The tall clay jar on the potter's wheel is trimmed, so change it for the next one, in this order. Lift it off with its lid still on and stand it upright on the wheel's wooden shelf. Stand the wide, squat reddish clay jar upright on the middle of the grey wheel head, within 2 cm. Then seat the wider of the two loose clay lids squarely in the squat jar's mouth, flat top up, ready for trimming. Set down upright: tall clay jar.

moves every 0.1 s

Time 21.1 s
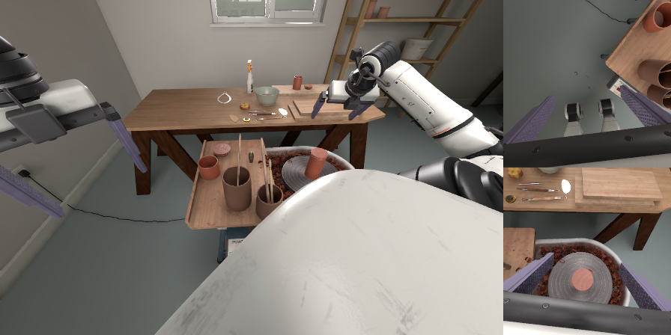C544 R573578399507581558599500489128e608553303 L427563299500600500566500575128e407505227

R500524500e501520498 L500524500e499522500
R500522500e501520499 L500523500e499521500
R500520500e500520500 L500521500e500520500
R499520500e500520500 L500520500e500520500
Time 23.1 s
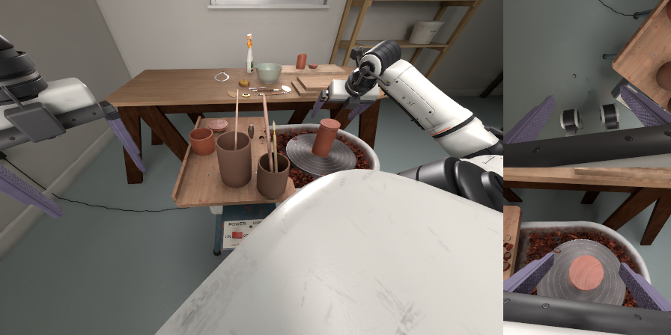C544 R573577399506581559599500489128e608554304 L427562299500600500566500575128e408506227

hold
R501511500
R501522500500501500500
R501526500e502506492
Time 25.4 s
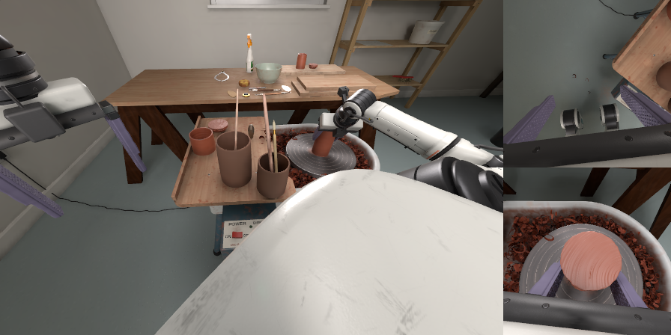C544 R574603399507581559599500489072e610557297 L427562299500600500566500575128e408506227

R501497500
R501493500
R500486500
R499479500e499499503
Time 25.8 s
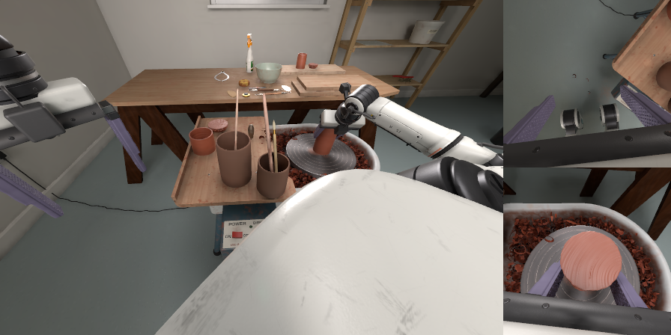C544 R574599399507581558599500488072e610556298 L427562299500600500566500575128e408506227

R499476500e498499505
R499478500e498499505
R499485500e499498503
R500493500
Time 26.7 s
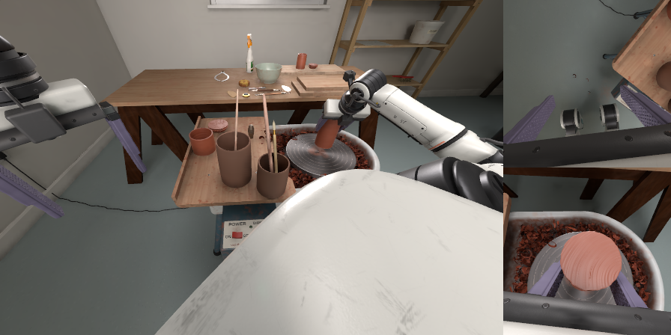C544 R574590399507581558599500489072e609555300 L427562299500600500566500575128e407506227

R483468509500497500500e492491522
R471471516500495500500e488489529
R461478522501493500500e485482533
R457486524501492500500e483480532
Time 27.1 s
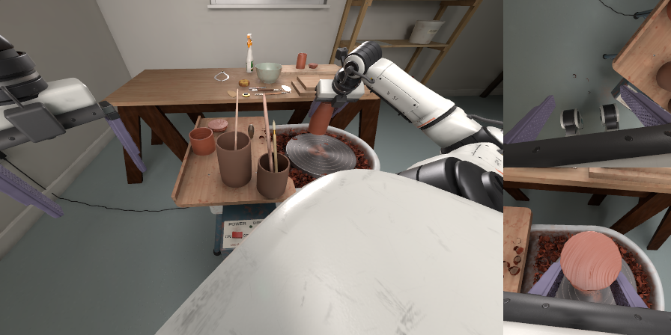C544 R562578406503581558600500496072e605549312 L427562299500600500566500575128e408506227

R455492525501491500500e481482530
R454495525501491500500e479481529
R454498524501492500500e478481527
R454501524501492500500
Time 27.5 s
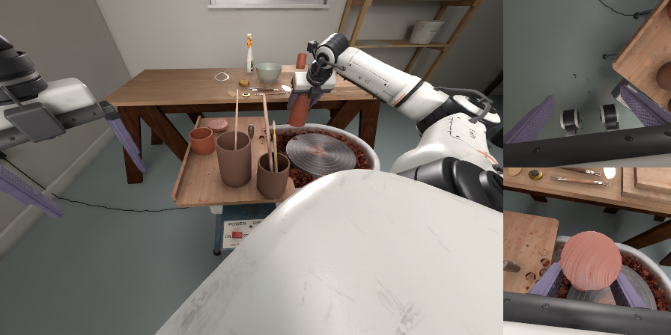C544 R542576417495581558600499509072e595540325 L427562299500600500566500575128e408506227

R454502523500491501500
R454502523500491501500
R454503523501492500500
R454505523501492500500e466484520
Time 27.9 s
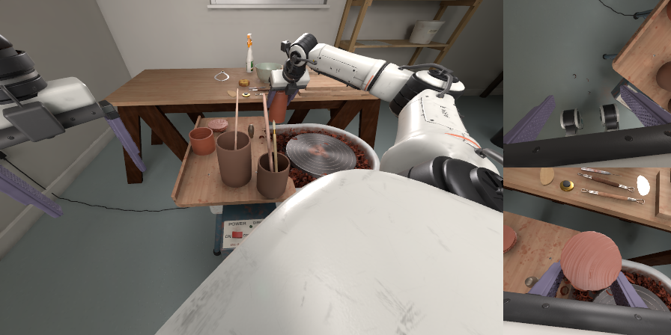C544 R522578428488581557598500521072e582533336 L427562299500600500566500575128e408506227

R455506523501492500500e463484519
R455505522501492501500
R455507521501492501500
R456509521501493500500
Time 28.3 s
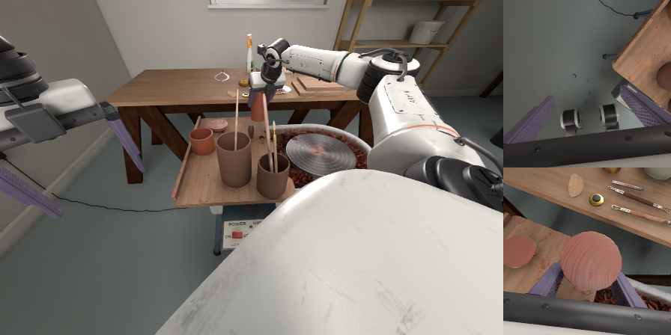C544 R501582437480581555594500534072e564528344 L427562299500600500566500575128e407506227

R460510519501494500500
R466511515501494500500
R477513510501496500500
R487513506501498500500
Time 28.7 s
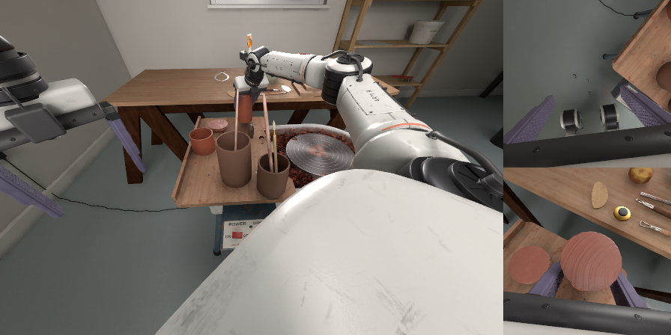C544 R486588444476581553591500541072e546530347 L427562299500600500566500575128e408506227

R495511504
R499508501
R501505500
R502503500
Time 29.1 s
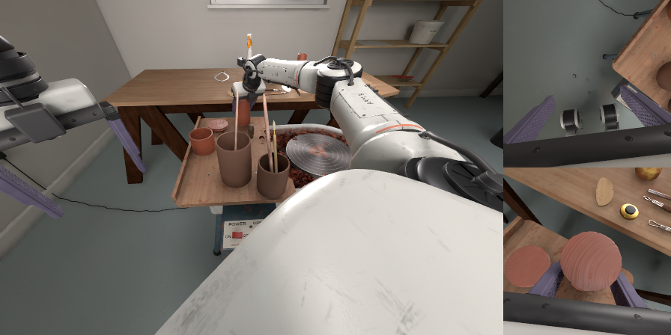C544 R484592445476581553591500542072e544532347 L427562299500600500566500575128e407506227

R501502500
R501501500
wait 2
R500499500500500500500
hold
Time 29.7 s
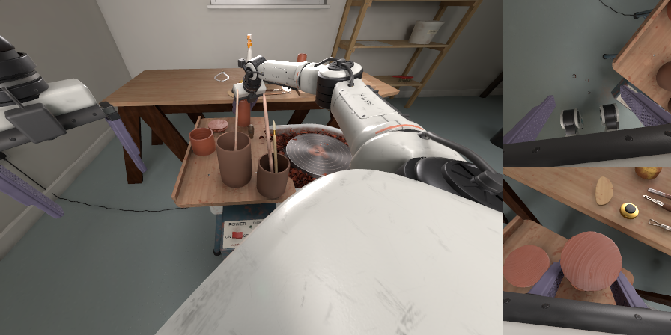C544 R484593445475581554591500542072e544532348 L427562299500600500566500575128e407507227

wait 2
R500500500500500500540
R500500500500500500540
R500500500500500500540
R500500500500500500540
R500500500500500500540
R500500500500500500540
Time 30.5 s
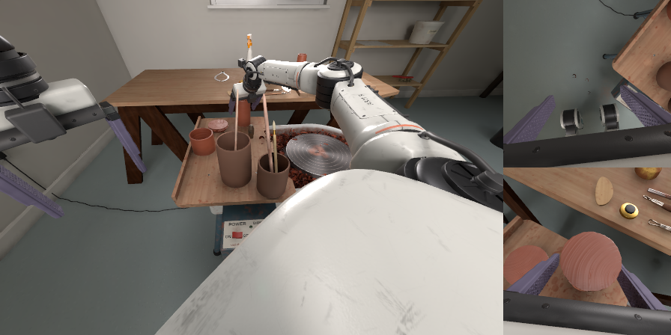C544 R484593445475581554591500542112e544532348 L427562299500600500566500575128e407507227

R500500500500500500520
hold
hold
hold
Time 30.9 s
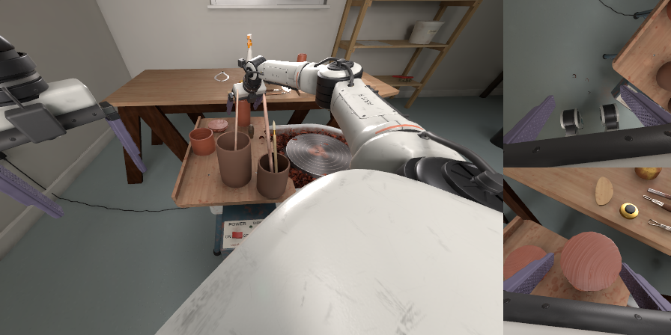C544 R484593445475581554591500542128e544532348 L427562299500600500566500575128e407507227

R500496499
R501486498
R502474496
R501462492499501500500
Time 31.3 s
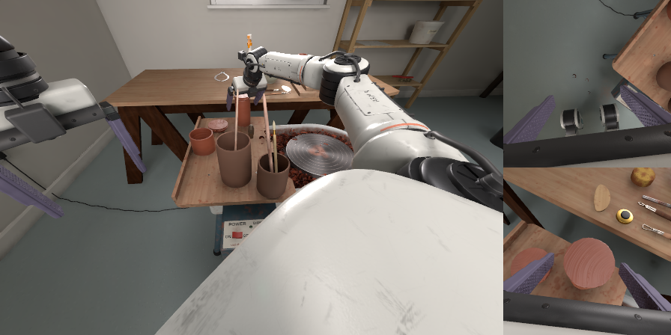C544 R485585443475581554591500542128e546530347 L427562299500600500566500575128e407507227

R498458488497504499500
R491463481495509498500
R483474473493512497500
R478489468491513497500
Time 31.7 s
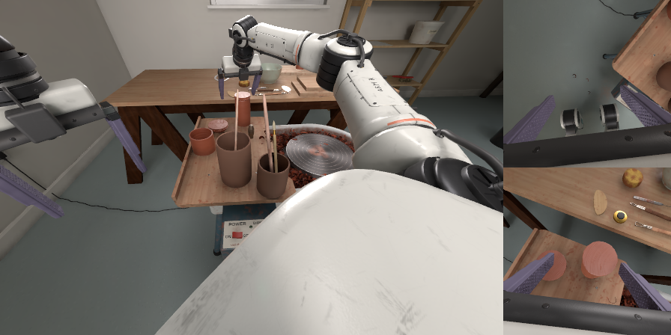C544 R480570434485586549596500529128e543522346 L427562299500600500566500575128e407507227

R474502465489513497500
R471510463488512497500
R468512460488510498500
R468512459487507498500
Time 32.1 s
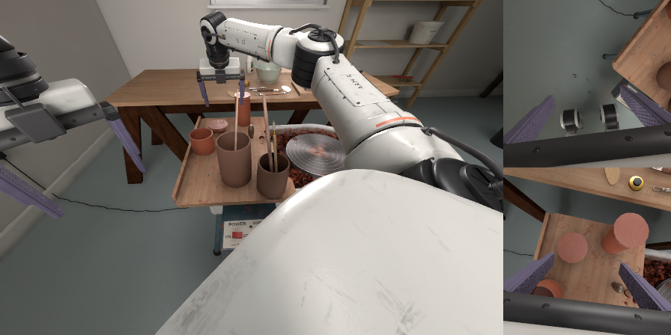C544 R467574417496594535599500512128e528520345 L427562299500600500566500575128e408507227

R469512459487504498500
R468511459488502499500
R469510459489500499500
R472509460489497499500
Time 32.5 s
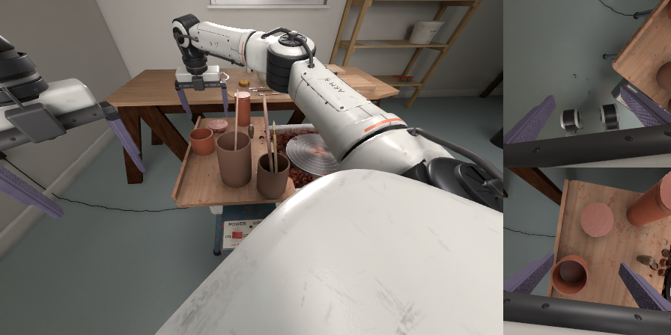C544 R453579399499598518600500510128e515521342 L427562299500600500566500575128e408506227

R476511466490495499500
R483515476493495499500
R490515485496497500500
R497508494
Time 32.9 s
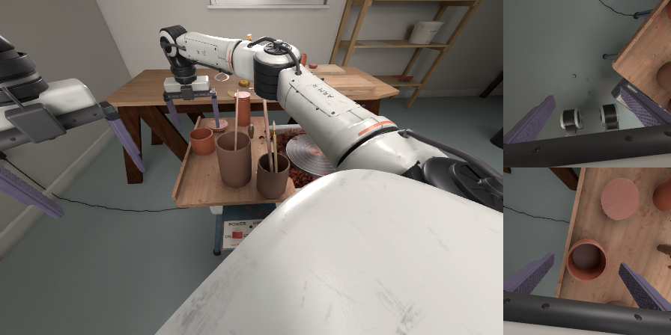C544 R447585389499600509599500515128e509524340 L427562299500600500566500575128e408506227

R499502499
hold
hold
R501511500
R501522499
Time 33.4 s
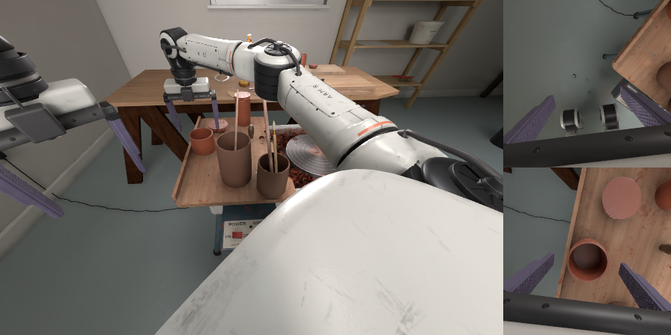C544 R447586389498600509599500515128e509525340 L427562299500600500566500575128e407507227

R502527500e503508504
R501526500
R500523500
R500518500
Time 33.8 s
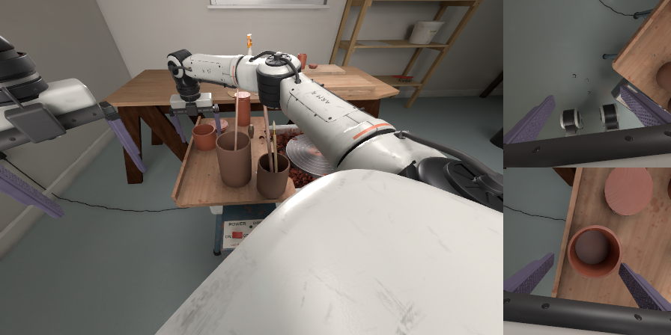C544 R447598389499600509599500515128e510529341 L427562299500600500566500575128e407507227

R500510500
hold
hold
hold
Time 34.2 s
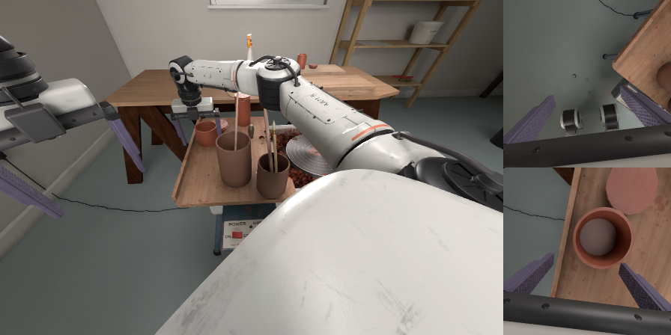C544 R447600389499600509599500515128e511530341 L427562299500600500566500575128e407506227

R503499510503504500500
R506499520506509500500
R506499525507512501500
R504499527508512501500
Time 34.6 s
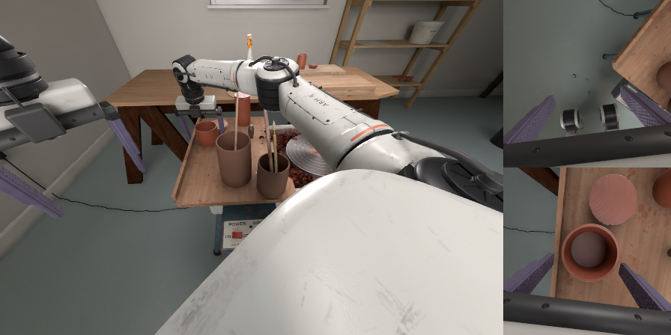C544 R449600398500598517600500501128e510530341 L427562299500600500566500575128e407506227

R501499523507510500500
R500500516506508499500
R500500509
R500500504501501500500
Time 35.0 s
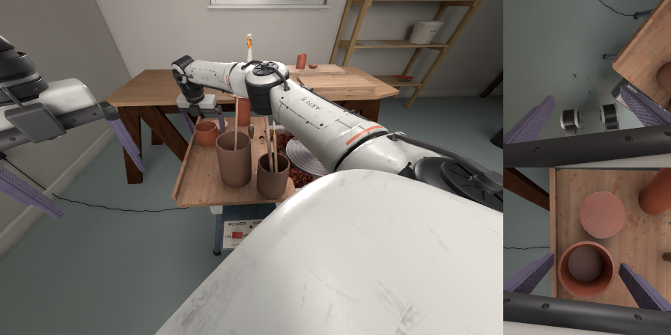C544 R450600404502597524600500492128e505531339 L427562299500600500566500575128e407506227

hold
hold
R500500500500500500460
R500500500500500500460
R500500499500500500460
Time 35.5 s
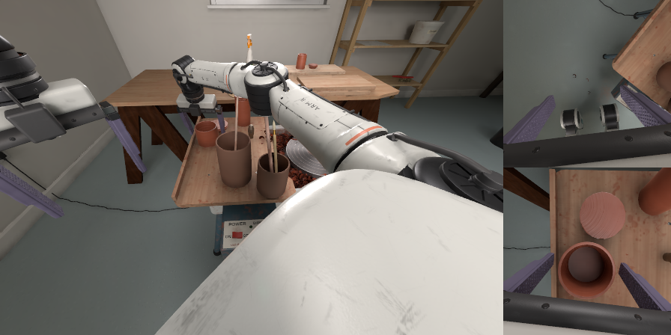C544 R449600404502597524600500492128e505531339 L427562299500600500566500575128e407506227

hold
R500499500500500500460
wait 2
R500500500
R500499500
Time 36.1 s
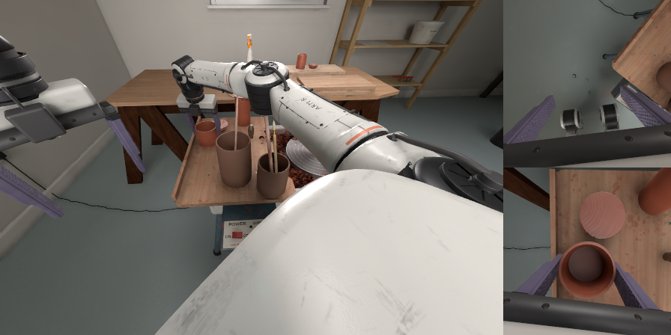C544 R449600404502597524600500491093e505531339 L427562299500600500566500575128e407507227

R500495500
R500490500
R500483500
R499478500
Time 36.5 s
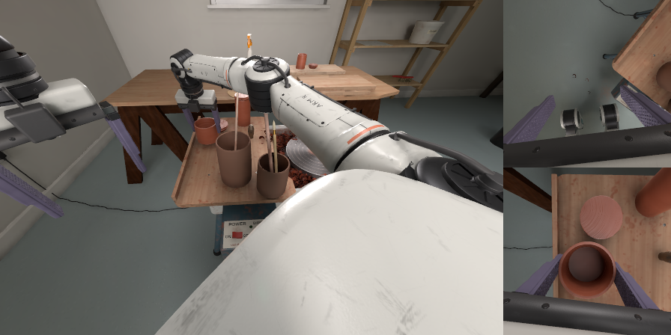C544 R450595404502597524600500492093e505529339 L427562299500600500566500575128e407506227

R499477500
R500481500
R501490500
R500496500
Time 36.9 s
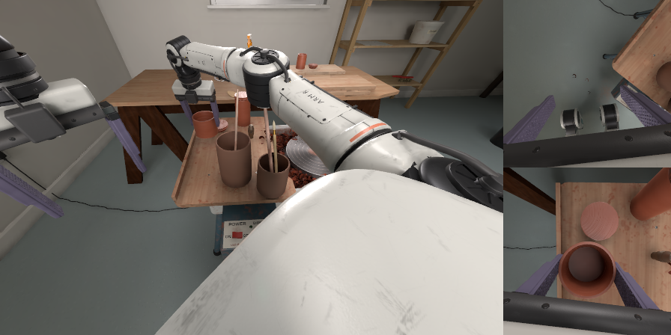C544 R449589404502597524600500492093e504526338 L427562299500600500566500575128e407506227

hold
hold
R502485499
R506471499
R519467497500499500500
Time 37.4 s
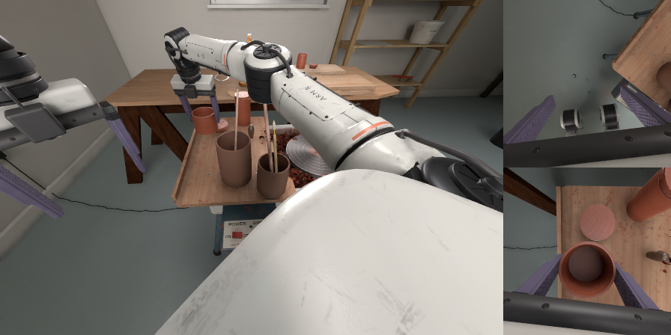C544 R450582404502597524600500492093e505523338 L427562299500600500566500575128e408507227

R532472494500497500500
R544479494500497500500
R550488492499497500500
R554496492499497500500
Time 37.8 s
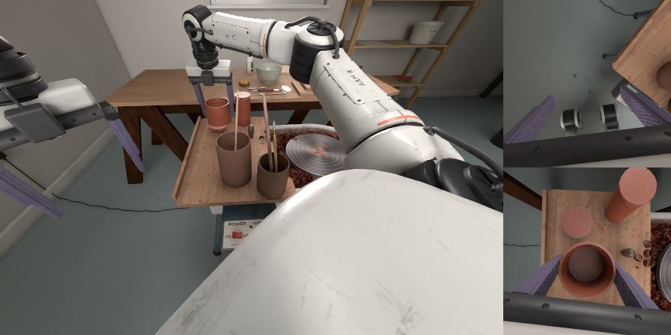C544 R468573401501597525600500496093e531517345 L427562299500600500566500575128e407507227

R555500492
R555503492
R555506494e553507494
R555508495
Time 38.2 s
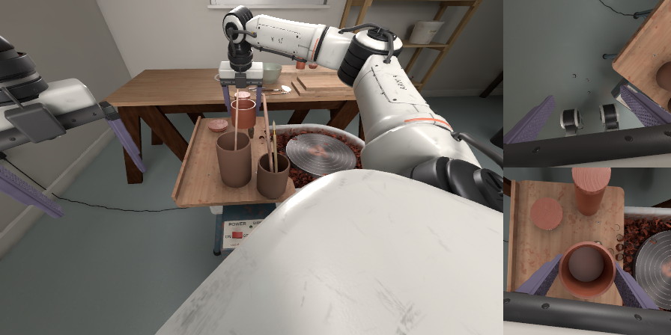C544 R492575398500597525600500497093e556520344 L427562299500600500566500575128e407507227

R554508494499502500500
R554510495499503499500
R553511496499503499500
R553511497500504500500
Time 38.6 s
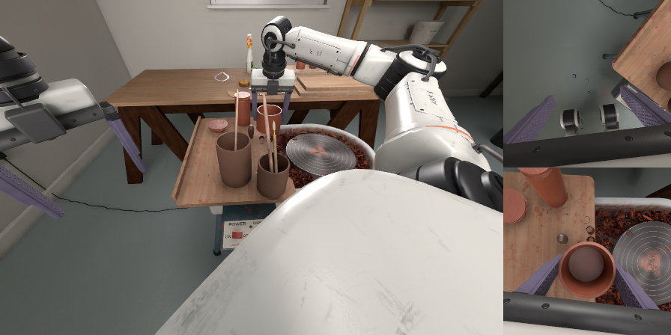C544 R516579396501597524600500494093e576528338 L427563299500600500566500575128e407507227

R553512497500505500500
R553514498500506499500
R553515499500506499500
R552516499499507500500
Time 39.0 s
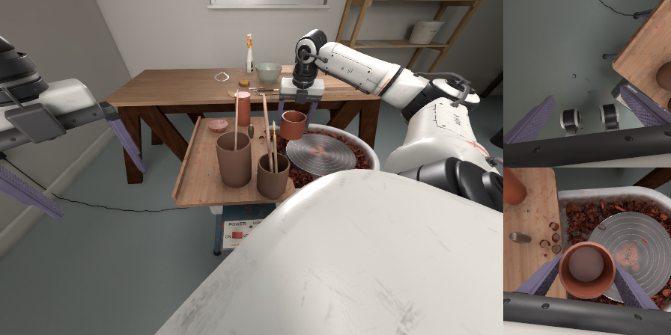C544 R540586395503597524599500486093e591538329 L427562299500600500566500575128e407507227

R551518500499509500500
R551520501500511499500e518520479
R550521502500511499500
R544524503500511500500
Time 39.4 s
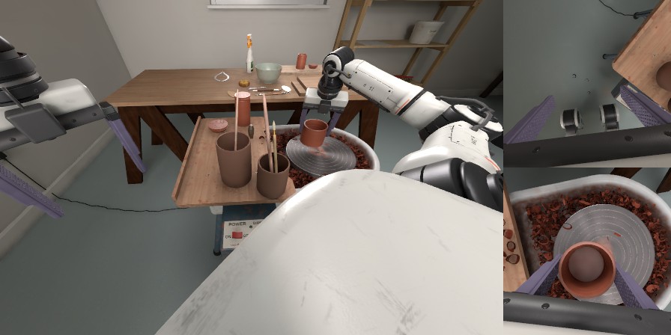C544 R562595396507597523596500471093e599546320 L427562299500600500566500575128e407507227

R537525503500511500500
R525524502501509499500
R512521501501505499500
R504516501500502500500
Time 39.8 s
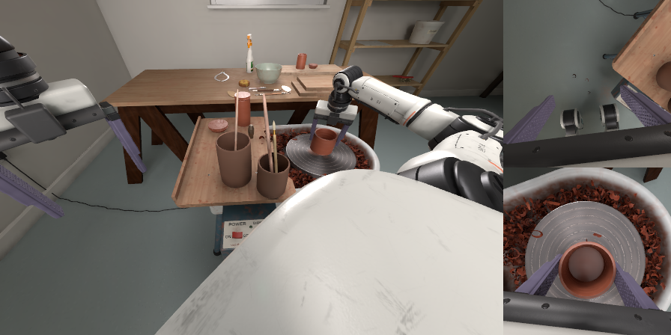C544 R574606397510597522591500459093e602548316 L427562299500600500566500575128e407507227

R501511501
R500507500e500504499
R499504499
R499503500
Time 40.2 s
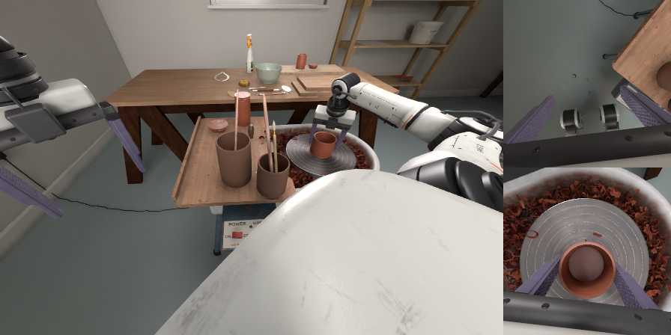C544 R574609397510597522591500458093e602548316 L427562299500600500566500575128e407507227

R500503500
hold
hold
R500500500
hold
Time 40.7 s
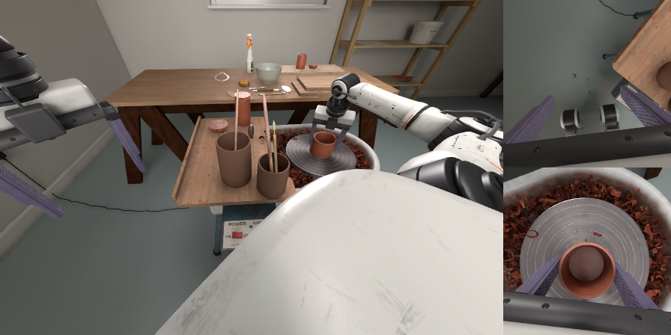C544 R574610397510597522591500458093e602548316 L427562299500600500566500575128e407507227

hold
hold
R500499500
hold
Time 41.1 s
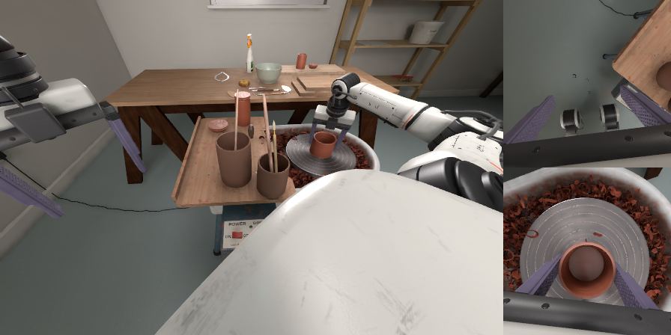C544 R574609397510597522591500459093e602548316 L427562299500600500566500575128e407507227

hold
hold
R500500500500500500535
hold
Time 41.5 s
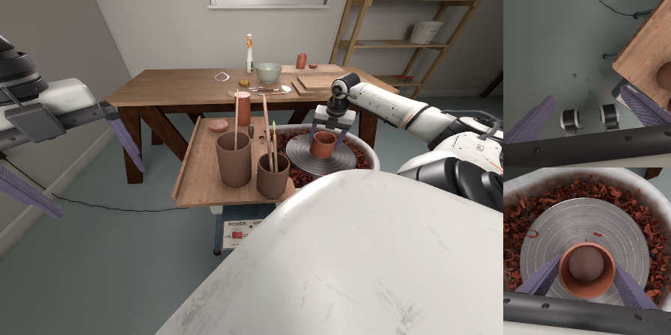C544 R574610397510597522591500459093e602548316 L427562299500600500566500575128e407507227

hold
hold
hold
hold
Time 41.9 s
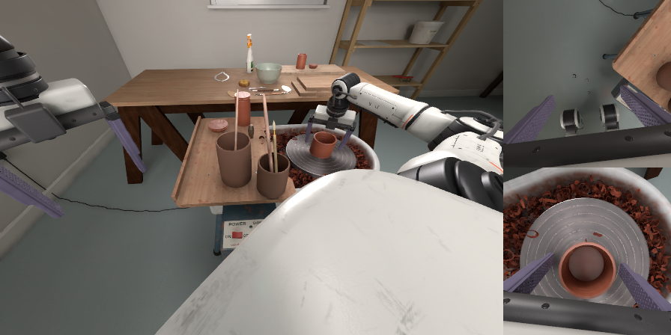C544 R574610397510597522591500459128e602548316 L427562299500600500566500575128e407507227

R500499500
R499490499
R497478498
R491465500501501499500
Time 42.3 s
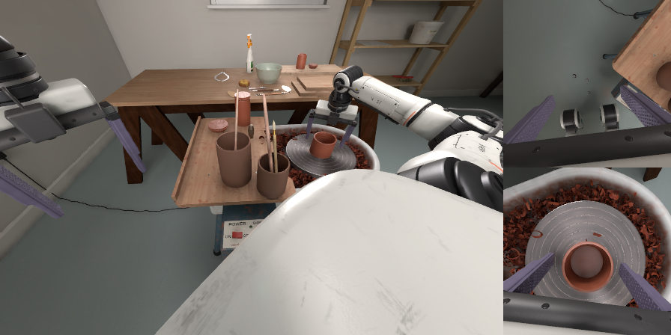C544 R573603397510597522591500458128e602548316 L427562299500600500566500575128e407507227

R484456504
R475456509501502499500
R469460514502503499500
R463466517503503498500
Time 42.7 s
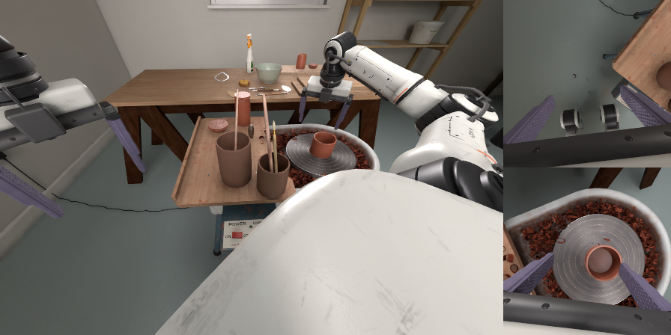C544 R561584401512596525589500455128e596541324 L427562299500600500566500575128e407507227

R460470518504503498500
R457474519505503498500
R455478520505502497500
R454481520505502497500e463475521
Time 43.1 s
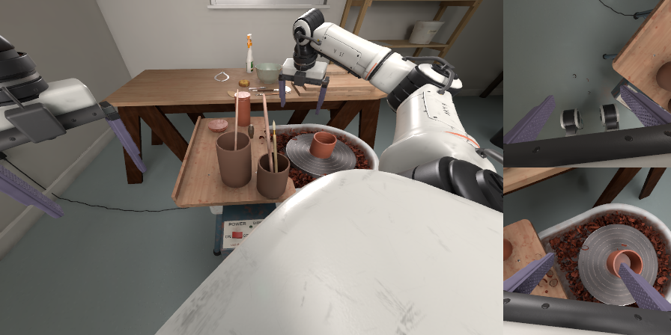C544 R542573410518594530588499452128e582531336 L427562299500600500566500575128e408507227

R453484520505501497500e462475517
R452485519506501498500
R450489518506500497500
R449492517507499497500
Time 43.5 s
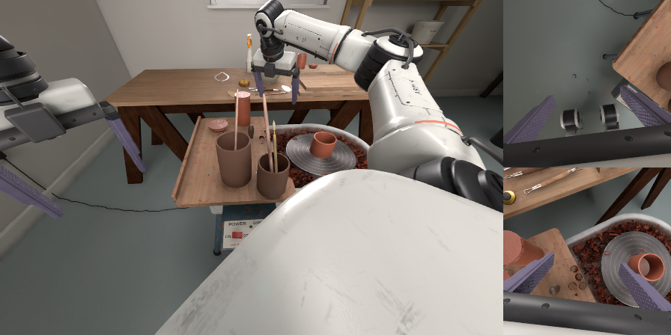C544 R520567418522590538587499450128e563521343 L427562299500600500566500575128e407506227

R449495516507499497500
R449499515507499497500
R448502514507498496500
R448505513508497496500
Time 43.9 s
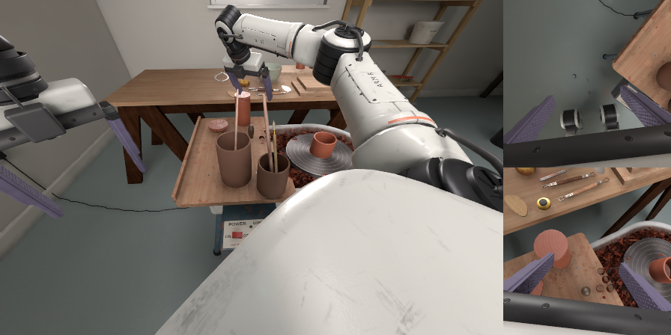C544 R497567424527584547588499452128e540518346 L427562299500600500566500575128e408506227

R448508511508496497500
R449512508508495497500
R450516506509495496500
R452522504509494496500
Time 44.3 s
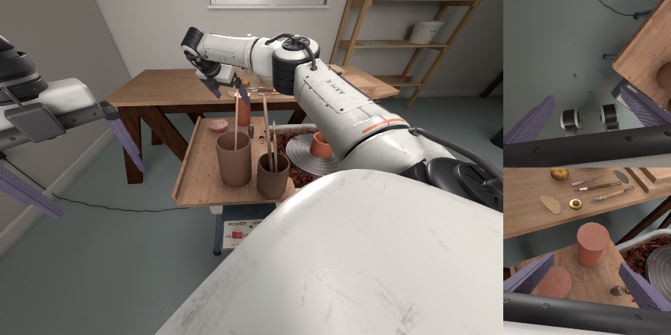C544 R474573427528576558590500457128e518522343 L427562299500600500566500575128e408506227

R454526502509493496500
R459530501508492497500
R465533499507492498500
R477532500506494499500
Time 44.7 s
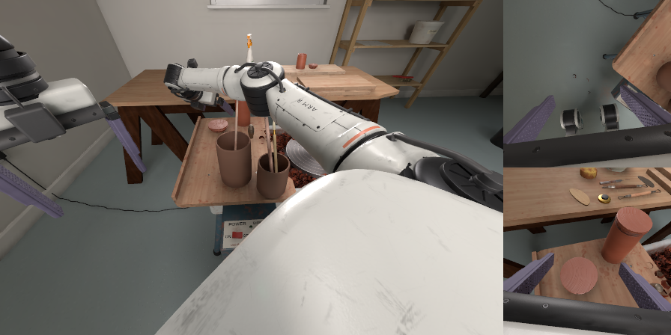C544 R457587427524568569595500467128e503531338 L427562299500600500566500575128e408506227

R487528500504496499500
R494517501
hold
R500500500
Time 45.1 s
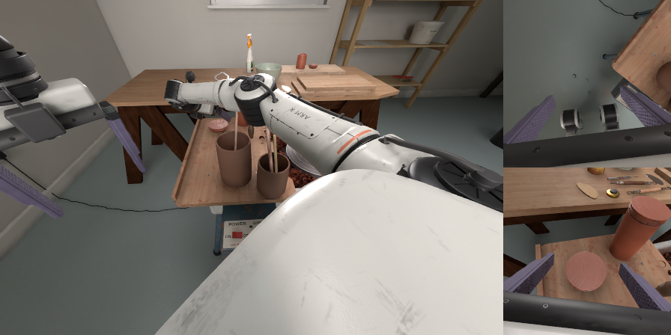C544 R455593427523566571595500470128e500536337 L427562299500600500566500575128e407506227

hold
R500501500
R501507502
R503515504
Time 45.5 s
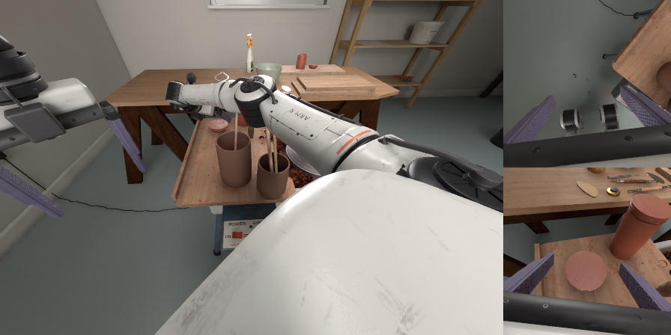C544 R456595428523566571595500470128e500537337 L427562299500600500566500575128e407506227

R503519505
R503519505
R502516504
R501513503
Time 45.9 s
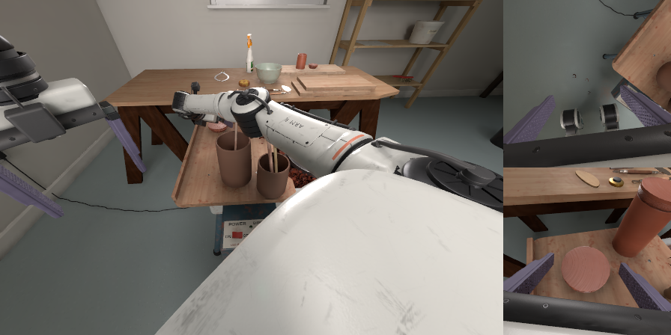C544 R457603430523566571595500470128e498542335 L427562299500600500566500575128e407506227

R500507501
hold
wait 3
R500500500500500500460
R500500500500500500460
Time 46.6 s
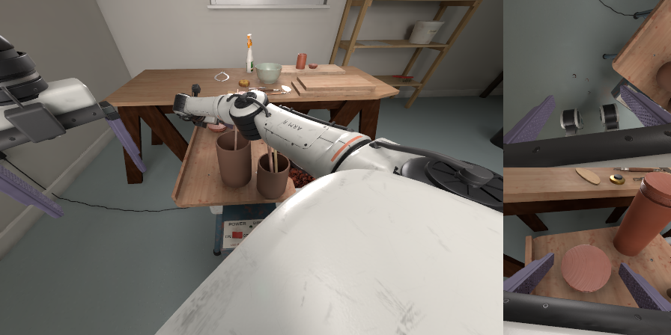C544 R457604430523566571595500470128e498544334 L427562299500600500566500575128e407506227

R500500500500500500460
hold
R500500500500500500478
hold
R500498500
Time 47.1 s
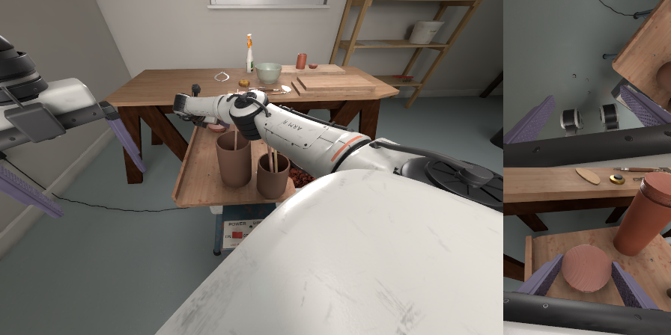C544 R457604430523566571595500470093e498544334 L427562299500600500566500575128e407507227

R500493501
R500487501
R500481500
R500479500
